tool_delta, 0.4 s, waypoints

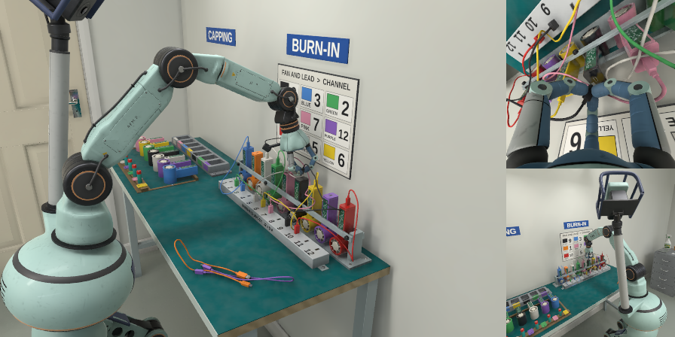R 158 499 1227, 27 96 -5, 52 -10 85, 8, tips 0 -13 133, 9 5 130, -9 9 133. Base. Camera 683, 0 37 93, 100 1 0

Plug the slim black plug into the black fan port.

R507498504500500500493t500506497i499500500m506493495 B500500500
